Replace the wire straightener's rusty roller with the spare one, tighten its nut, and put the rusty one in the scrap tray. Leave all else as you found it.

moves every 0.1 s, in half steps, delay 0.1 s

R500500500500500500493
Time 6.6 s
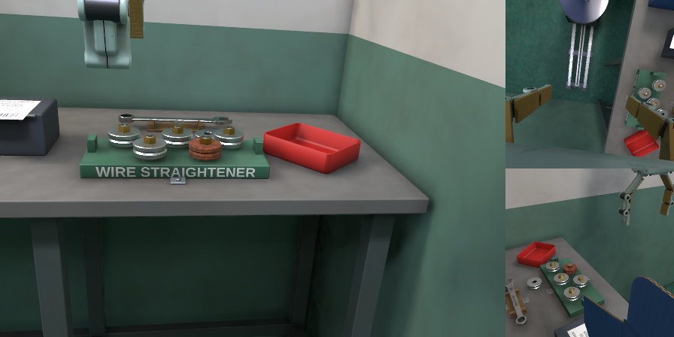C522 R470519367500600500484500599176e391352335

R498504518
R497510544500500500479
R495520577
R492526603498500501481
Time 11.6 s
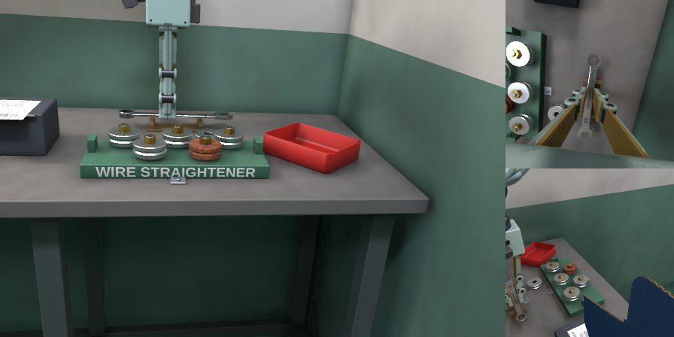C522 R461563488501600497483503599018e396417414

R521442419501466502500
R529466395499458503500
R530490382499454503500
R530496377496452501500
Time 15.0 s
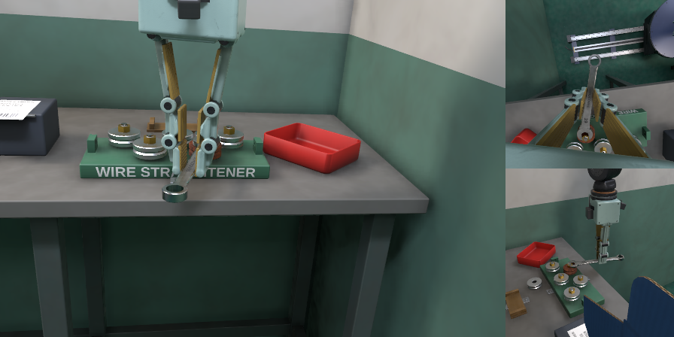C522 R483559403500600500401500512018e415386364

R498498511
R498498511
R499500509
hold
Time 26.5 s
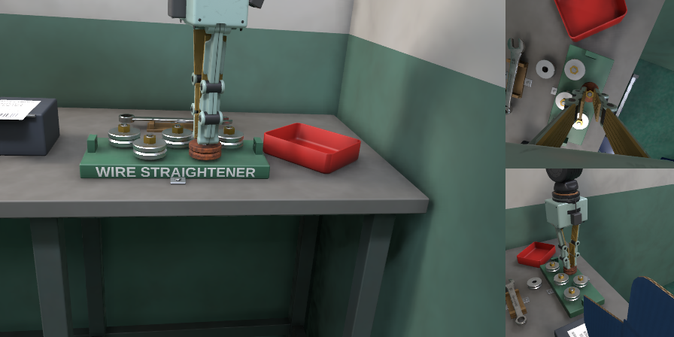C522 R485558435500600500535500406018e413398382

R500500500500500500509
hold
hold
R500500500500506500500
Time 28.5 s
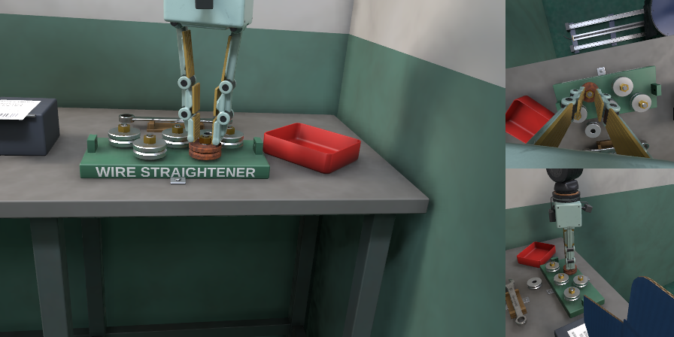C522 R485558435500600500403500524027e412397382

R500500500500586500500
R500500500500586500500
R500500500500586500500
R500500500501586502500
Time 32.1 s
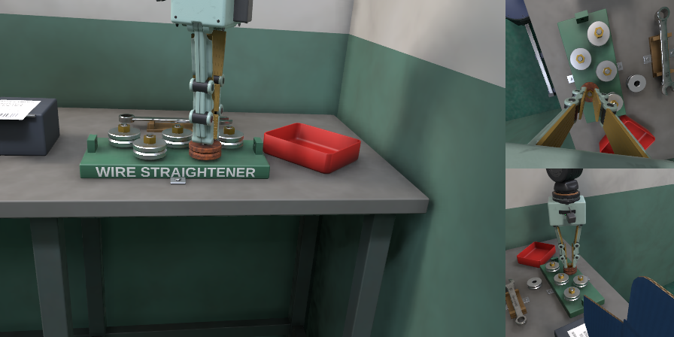C522 R485558435500600500515500599018e413398382

R498500501500414500500
R498500501500414500500
R500500500500416500500
R500500500500414500500
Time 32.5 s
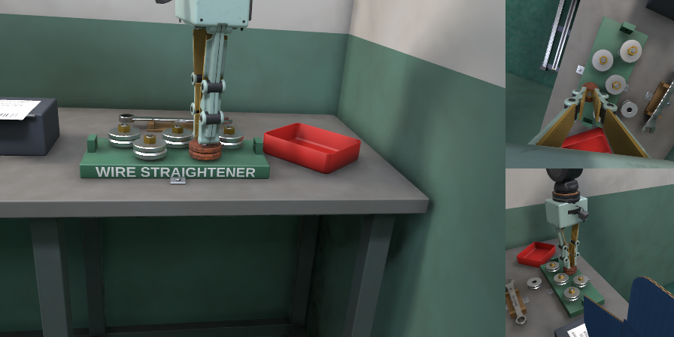C522 R485558435500600500455500589018e413398382

R500500500500414500500
R500500500500414500500
R500500500500414500500
R500500500500414500500
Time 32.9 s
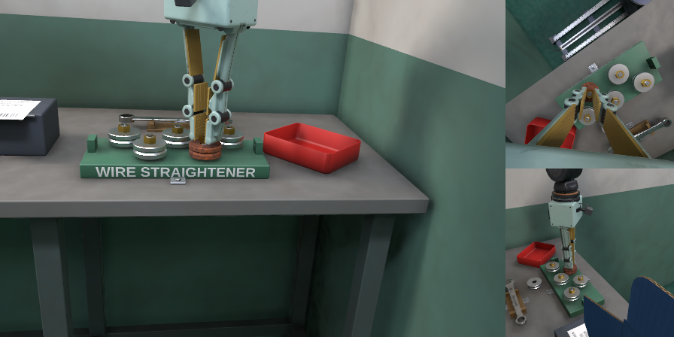C522 R485558435500600500412500547018e413398382

R500500500499414498500
R500500500500414500500
R500500500500414500500
R500500500500414500500
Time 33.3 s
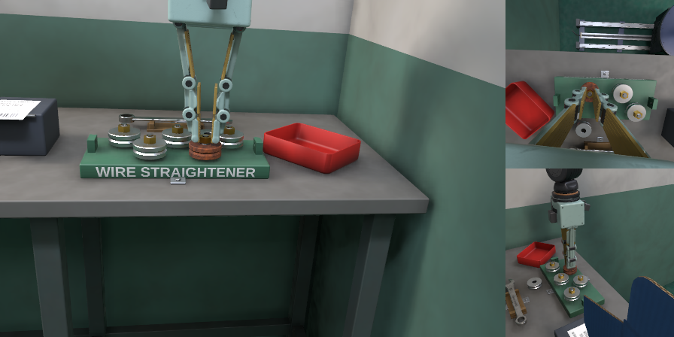C522 R485558435500600500401500487018e413398382

R500500500499414498500
R500500500500414500500
R500500500500414500500
R500500500500416500500
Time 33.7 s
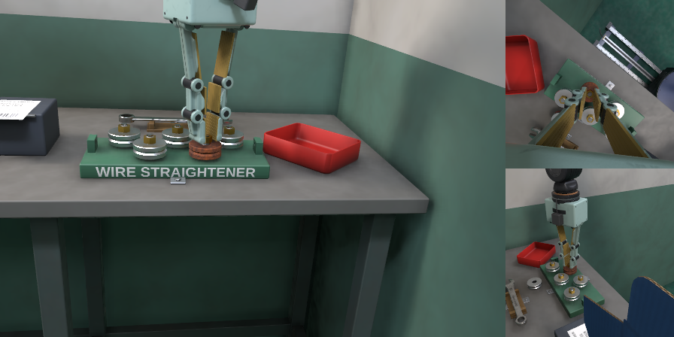C522 R485558435500600500427500431018e413398382

R500500500500416500500
R500500500500414500500
R500500500500414500500
R500500500500414500500
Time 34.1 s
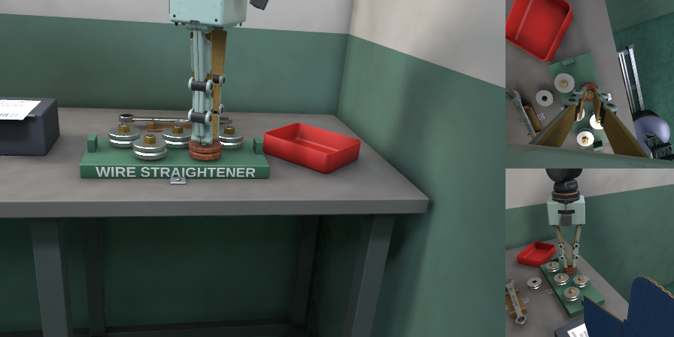C522 R485558435500600500480500402018e413398382

R500500500500414500500
R500500500500430500500
R500500500500462500500
hold
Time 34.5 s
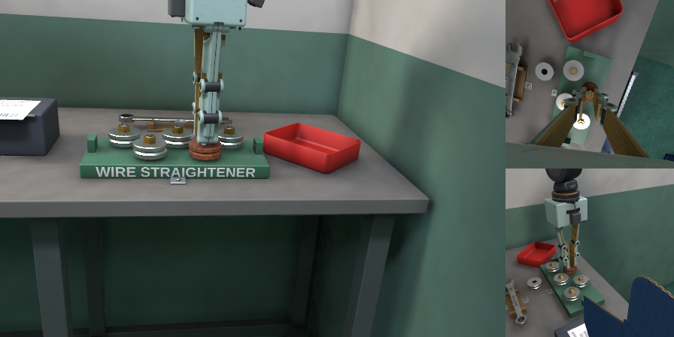C522 R485558435500600500533500406018e412398382

hold
R500500500500500500510
R500500500500500500509
hold
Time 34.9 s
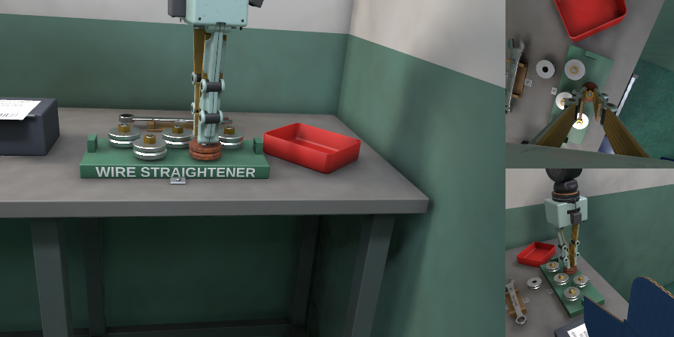C522 R485558435500600500535500406022e412398382

hold
R500500500500504500500
R500500500500530500500
R500500500500564500500
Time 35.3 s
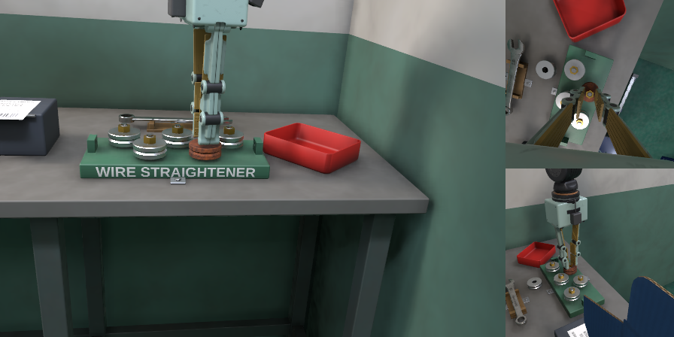C522 R485558435500600500532500405027e412398382

R500500500500582500500
R500500500500586500500
R500500500500586500500
R500500500500586500500
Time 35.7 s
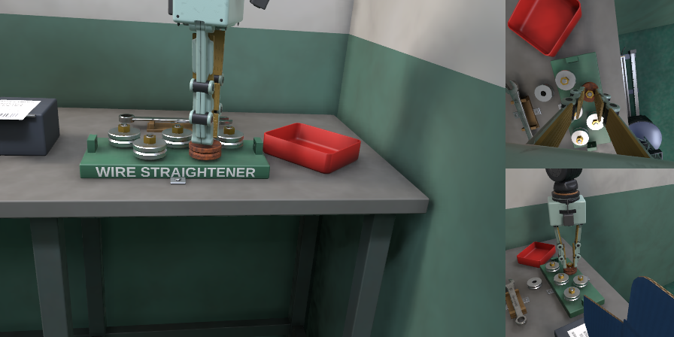C522 R485558435500600500475500403027e413398382

R500500500500586500500
R500500500500586500500
R500500500500586500500
R500500500500586500500
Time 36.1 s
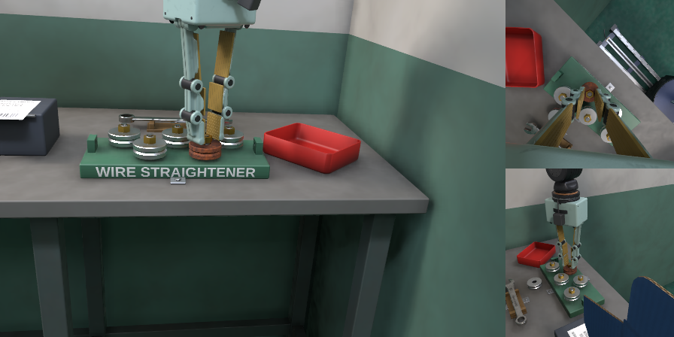C522 R485558435500600500424500435027e413398382

R500500500500586500500
R500500500500586500500
R500500500500586500500
R500500500500586500500
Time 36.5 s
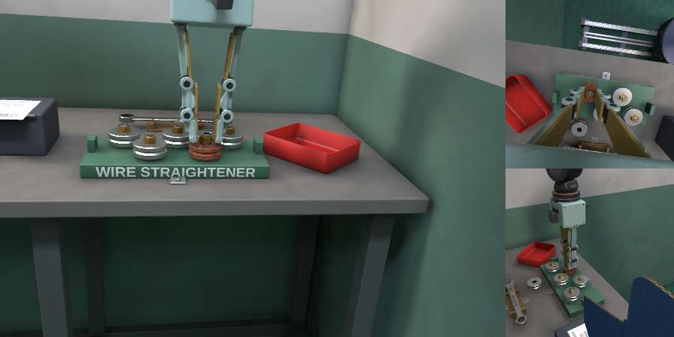C522 R485558435500600500400500492027e413398382

R500500500500586500500
R500500500500586500500
R500500500500586500500
R500500500500586500500
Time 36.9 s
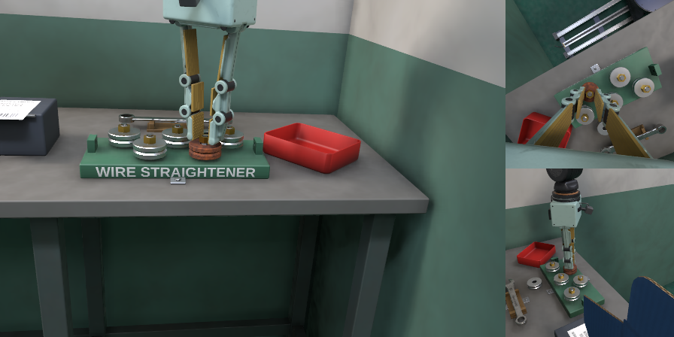C522 R485558435500600500414500552027e412397381

R500500500500586500500
R500500500500584500500
R500500500500584500500
R500500500500586500500
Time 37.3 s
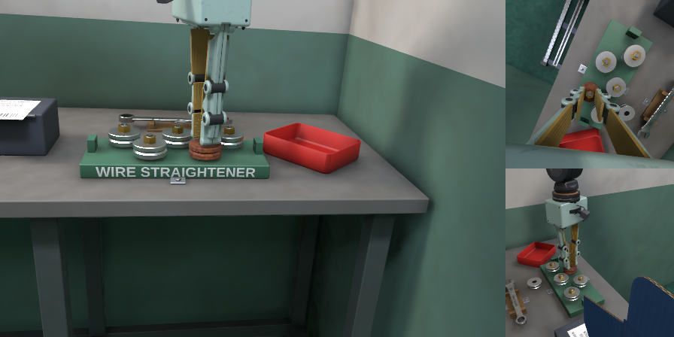C522 R485558435500600500460500592027e412397382

R500500500500586500500
R500500500500586500500
R500500500500586500500
R500500500500586500500
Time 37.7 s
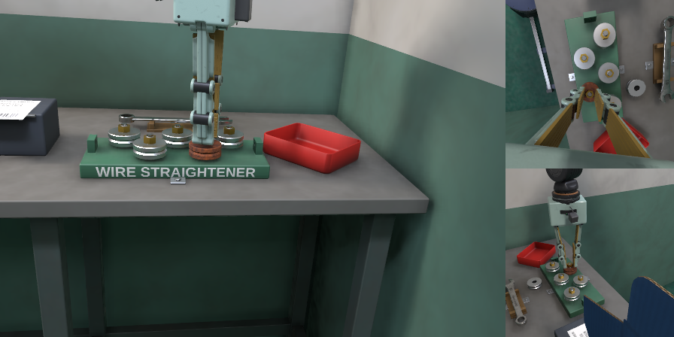C522 R485558435500600500521500598027e412397382

R500500500500586500500
R500500500500586500500
R500500500500586500500
R500500500500586500500
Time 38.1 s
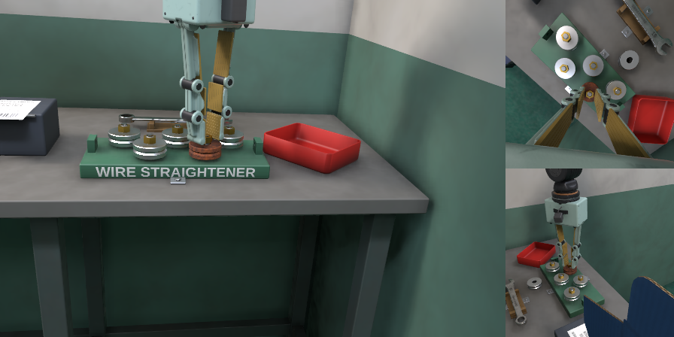C522 R485558435500600500574500568027e412398382

R500500500500586500500
R500500500500586500500
R500500500502586499500
R500500500502578499487
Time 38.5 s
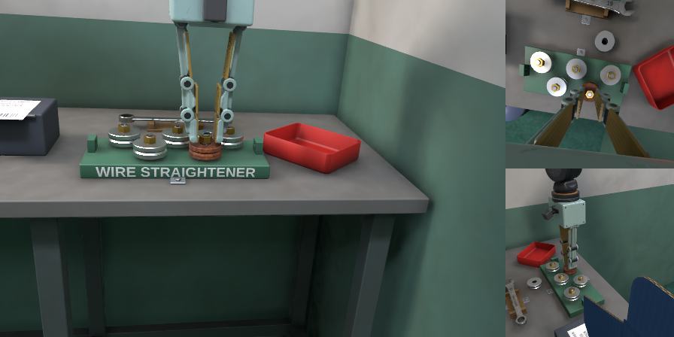C522 R485558435500600500599500512027e412398382

R500500500500548500500
hold
hold
hold
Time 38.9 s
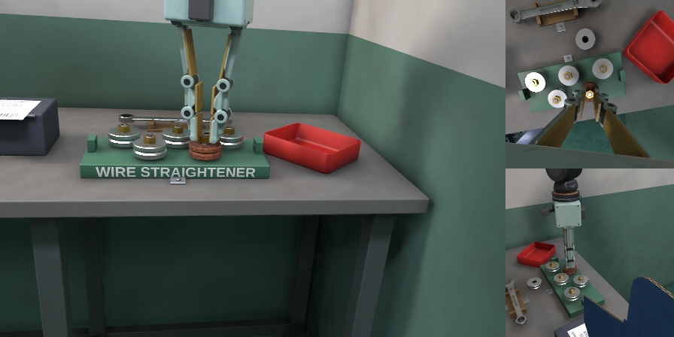C522 R485558435500600500598500483018e412398382

hold
R500500500500492500500
R500500500500462500500
R500500500500432500500
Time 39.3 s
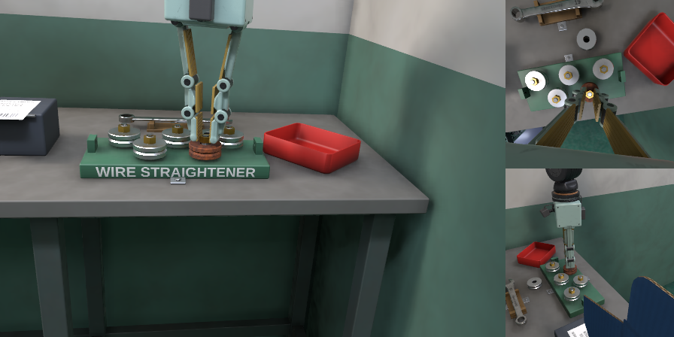C522 R485558435500600500599500488018e412398382

R500500500500416500500
R500500500500414500500
R500500500500414500500
R500500500500414500500
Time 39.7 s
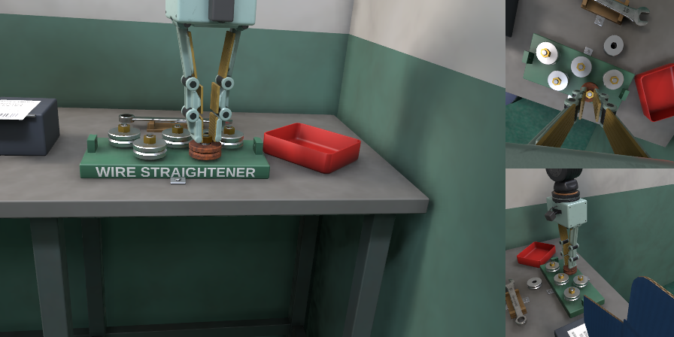C522 R485558435500600500589500545018e412397382

R500500500500414500500
R500500500500414500500
R500500500500414500500
R500500500500414500500
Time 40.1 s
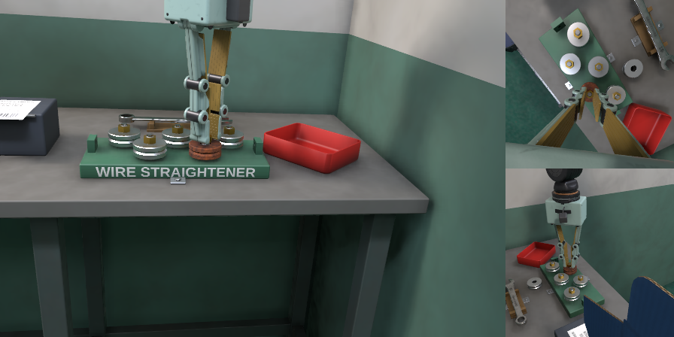C522 R485558435500600500546500589018e412397382

R500500500500414500500
R500500500500414500500
R500500500500414500500
R500500500500414500500
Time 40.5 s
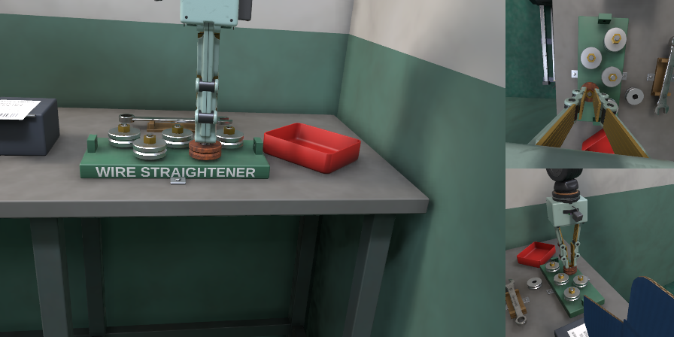C522 R485558435500600500486500599018e412397382

R500500500500414500500
R500500500500414500500
R500500500500414500500
R500500500500414500500
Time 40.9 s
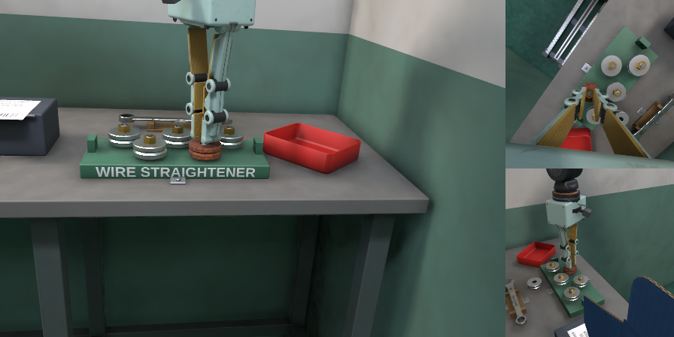C522 R485558435500600500431500573018e412397381

R500500500500414500500
R500500500500414500500
R500500500500414500500
R500500500500414500500
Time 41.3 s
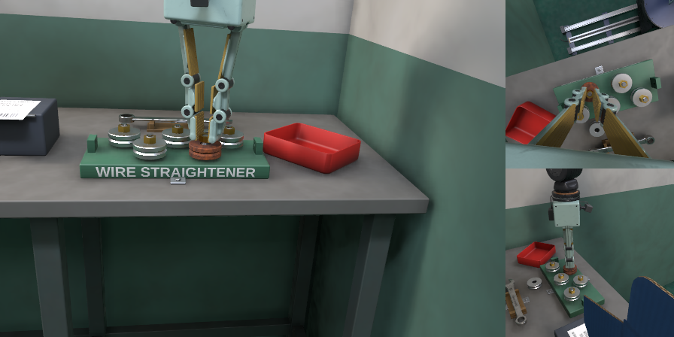C522 R485558435500600500402500519018e413397381

R500500500500414500500
R500500500500414500500
R500500500500416500500
R500500500500416500500
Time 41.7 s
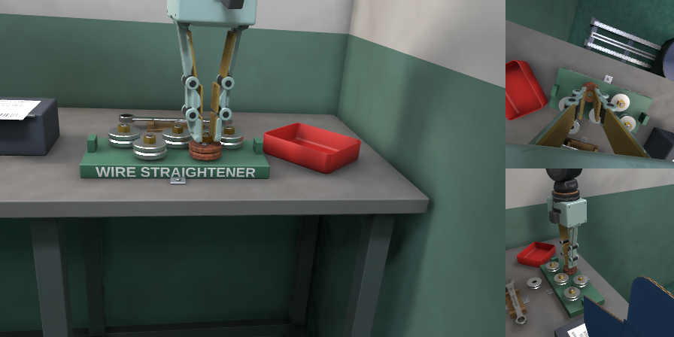C522 R485558435500600500409500459018e413398382

R500500500500414500500
R500500500500414500500
R500500500500414500500
R500500500500414500500
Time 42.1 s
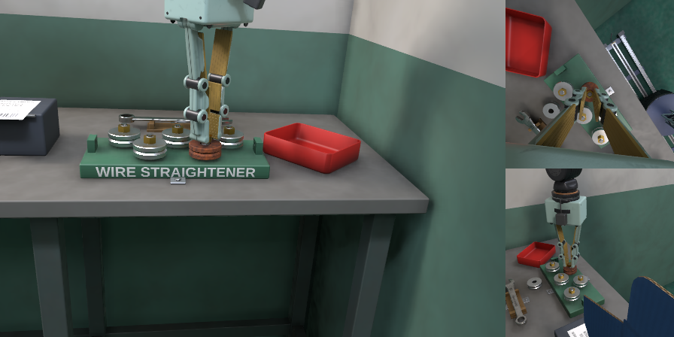C522 R485558435500600500449500414018e412398382

R500500500500414500500
R500500500500414500500
R500500500500414500500
R500500500500426500500
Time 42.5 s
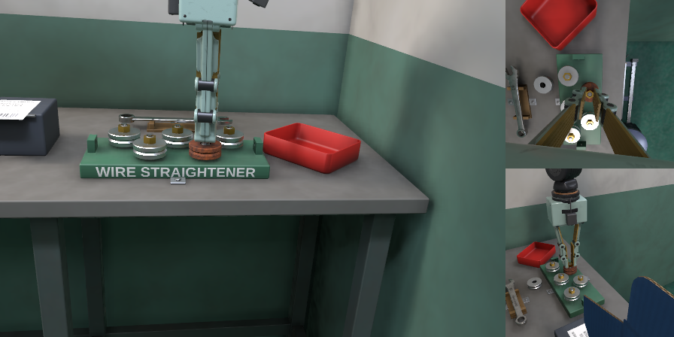C522 R485557435500600500509500400018e412397382

R500500500500458500500
hold
hold
R500500500500500500510
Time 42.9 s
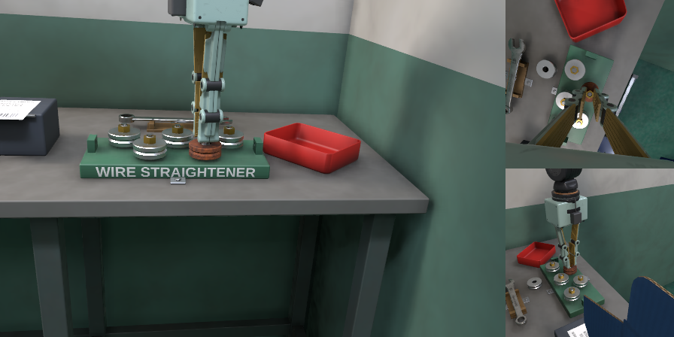C522 R485557435500600500535500406018e412397382

R500500500500500500509
hold
hold
R500500500500502500500
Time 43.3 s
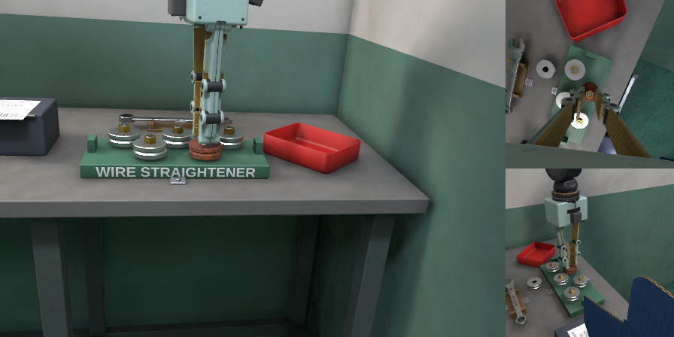C522 R485557435500600500535500406027e412397382

R500500500500528500500
R500500500500562500500
R500500500500582500500
R500500500500586500500
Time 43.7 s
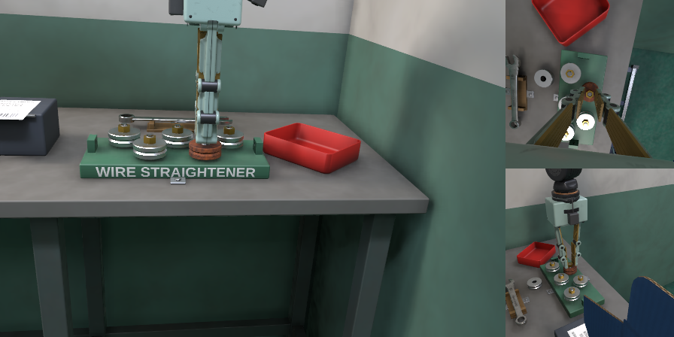C522 R485557435500600500507500400027e412397382

R500500500500586500500
R500500500500586500500
R500500500500586500500
R500500500500586500500
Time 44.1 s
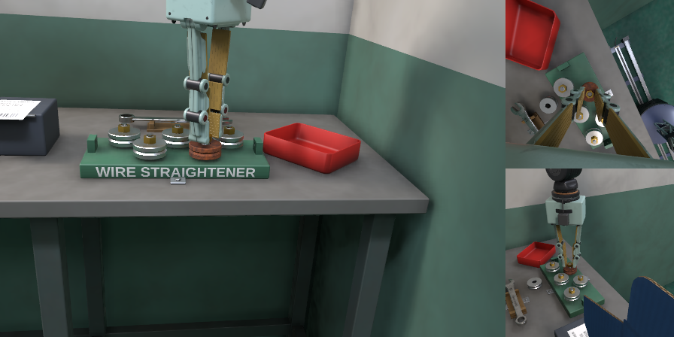C522 R485557435500600500448500414027e412397382

R500500500500586500500
R500500500500586500500
R500500500500586500500
R500500500500586500500
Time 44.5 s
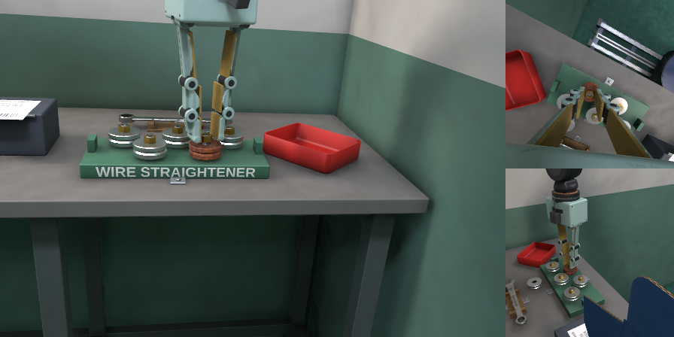C522 R485557435500600500408500461027e412397382

R500500500500586500500
R500500500500586500500
R500500500500586500500
R500500500500586500500
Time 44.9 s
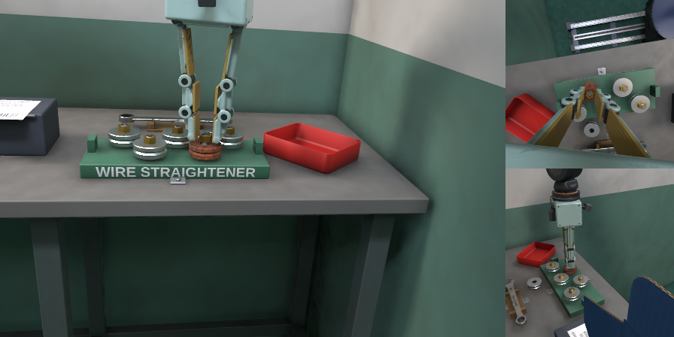C522 R485557435500600500402500522027e412397381

R500500500500586500500
R498500501500586500500
R498500501500586500500
R500500500500586500500
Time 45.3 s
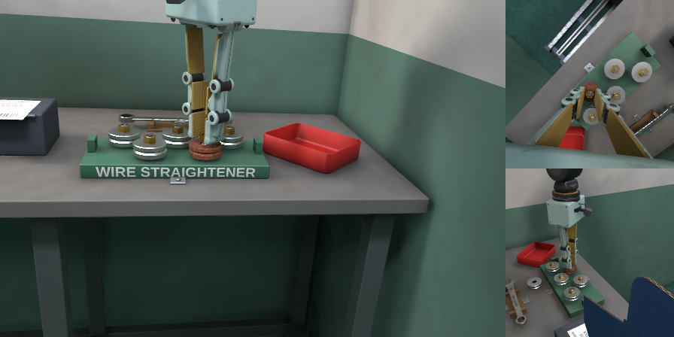C522 R485557435500600500433500574027e412397381

R502500499500586500500
R500500500500586500500
R500500500500586500500
R500500500500584500500
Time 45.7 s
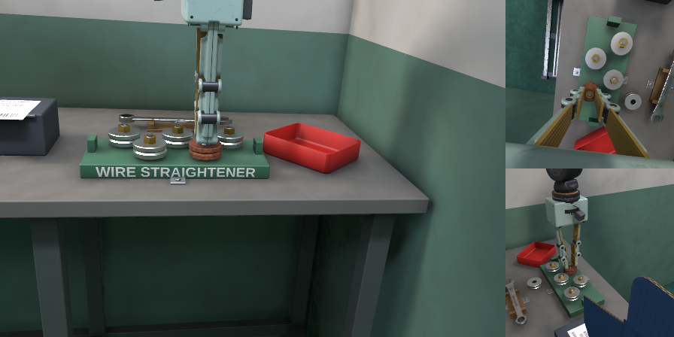C522 R485557435500600500489500599027e412397382

R500500500500584500500
R500500500500586500500
R500500500500586500500
R500500500500586500500
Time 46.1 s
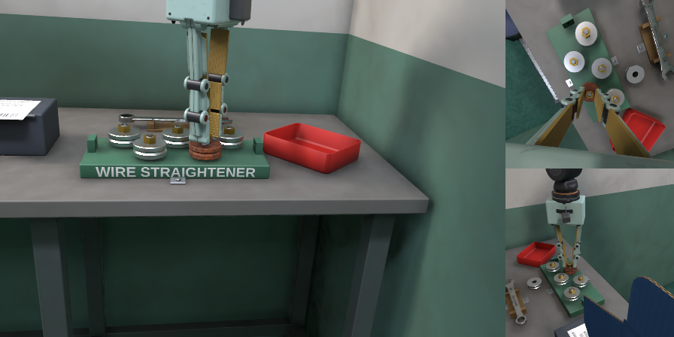C522 R485557435500600500549500587027e412397382

R500500500500586500500
R500500500500586500500
R500500500500586500500
R500500500500586500500
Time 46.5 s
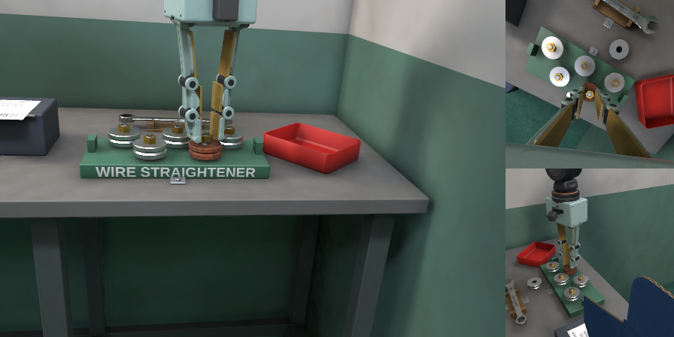C522 R485557435500600500590500543027e412397382

R500500500500586500500
R500500500500580500487
R500500500500550500500
R500500500500520500500
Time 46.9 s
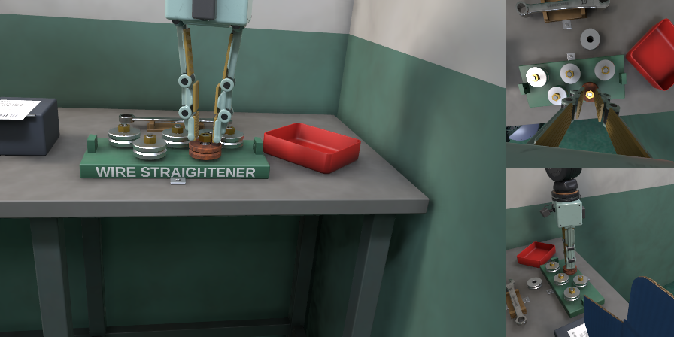C522 R485557435500600500599500486027e412397382

hold
hold
hold
R500500500500494500500
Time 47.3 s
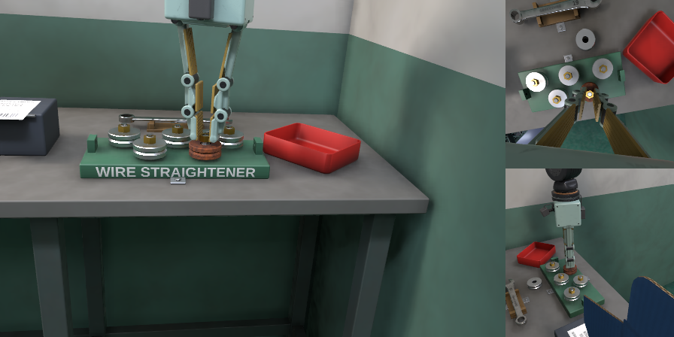C522 R485557435500600500598500483018e412397382

R500500500500464500500
R500500500500434500500
R500500500500418500500
R500500500500414500500
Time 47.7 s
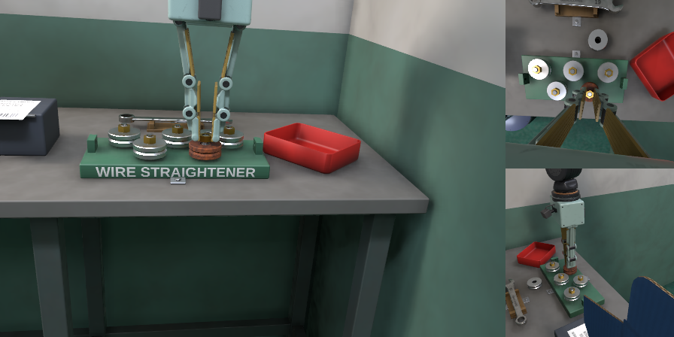C522 R485557435500600500599500514018e412397382

R500500500500414500500
R500500500500414500500
R500500500500414500500
R500500500500414500500
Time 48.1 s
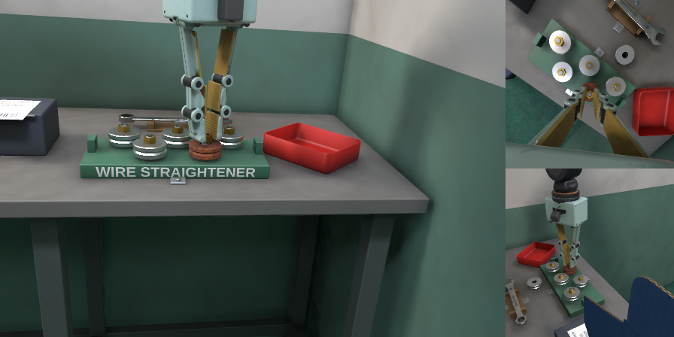C522 R485557435500600500572500569018e412397382

R500500500500414500500
R500500500500414500500
R500500500500414500500
R500500500500414500500
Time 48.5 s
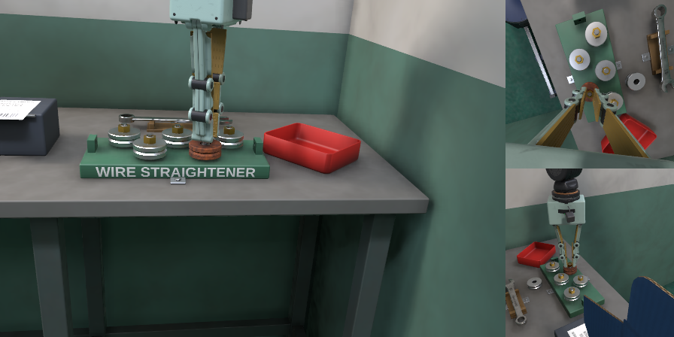C522 R485557435500600500519500598018e412397382

R500500500500414500500
R500500500500414500500
R500500500500414500500
R500500500500414500500
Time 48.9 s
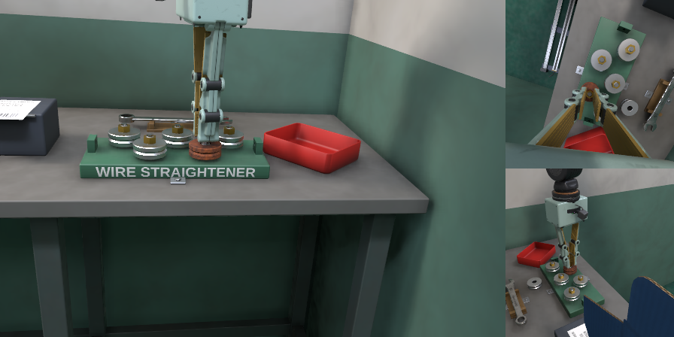C522 R485557435500600500458500591018e412397382

R500500500500414500500
R500500500500414500500
R500500500500414500500
R500500500500414500500
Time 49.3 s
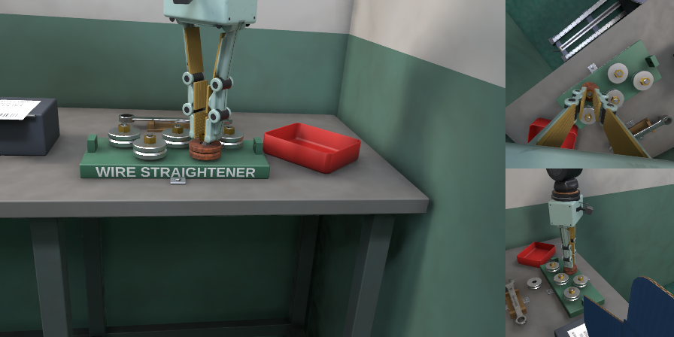C522 R485557435500600500413500550018e412397381

R500500500500414500500
R500500500500414500500
R500500500500414500500
R500500500500414500500
